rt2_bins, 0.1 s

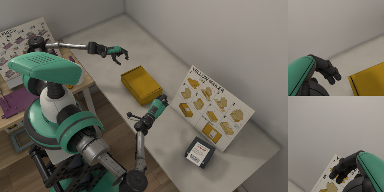R 530 -190 967, 80 24 -54, 52 15 84, 26, tips 15 26 124, 24 67 126, 6 67 125, -10 40 66, -21 39 60. L 535 214 966, 30 -30 -90, -95 -1 -32, 40, tips 15 -20 125, 24 -74 126, 6 -75 126, -10 -40 66, -22 -39 59. Base. Camera -33 -779 2061, 36 49 -79, 80 -60 -1

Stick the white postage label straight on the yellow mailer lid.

0 128 128 128 128 128 128 185 128 128 128 128 128 128 128 128 128 128 128 128 128 128 128 128 128 128 128 128 128 149 128 128 128 128 128 128 128 128 128 128 128 128 128 128 128 122 114 128
